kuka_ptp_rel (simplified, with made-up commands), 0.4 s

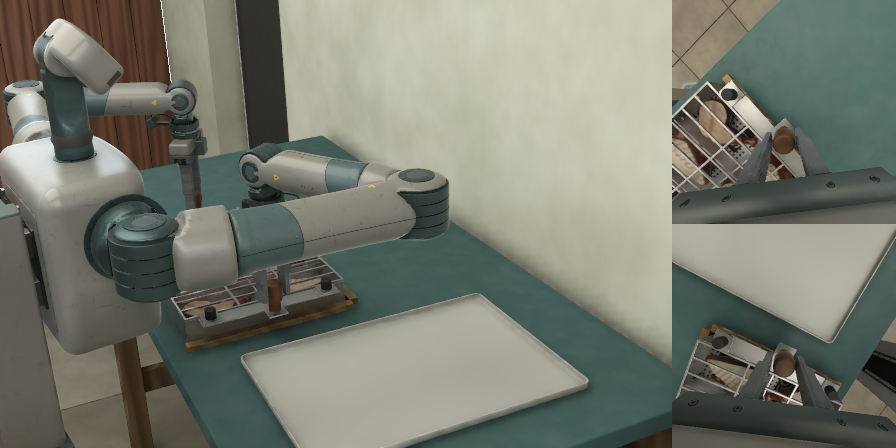R joints 90 15 -90 129 -90 90 -166, 386 6 96, -1 0 -100, -98 -18 1, 42. L joints 113 85 -115 113 -89 87 168, 454 540 94, 0 0 -100, 63 77 0, 42. Torso joints 772. Base. Camera -307 -1420 929, 46 79 -40, 85 -53 -5

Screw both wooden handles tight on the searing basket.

R: PTP_REL {A1 -0.41, A2 -0.02, A3 0.27, A4 0.11, A5 -0.35, A6 0.36, A7 34.92}
R: GRIP(28.8)
L: PTP_REL {A1 -1.77, A2 0.03, A3 2.02, A4 -0.03, A5 -0.03, A6 0.41, A7 -35.25}
L: GRIP(28.6)
